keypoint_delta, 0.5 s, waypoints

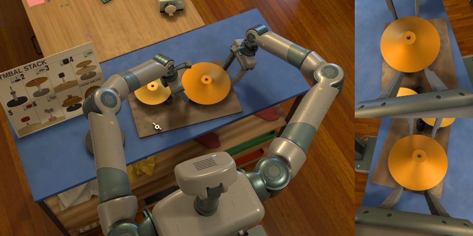R 260 1681 1072, -32 94 -13, -37 0 93, 73. L 59 1681 994, 31 94 12, 37 0 -93, 72. Base. Camera 1719, 2 89 46, 100 -2 0

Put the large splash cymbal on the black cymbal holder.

R492467497499501504502500495 L496467495501500507503500498 B500500500
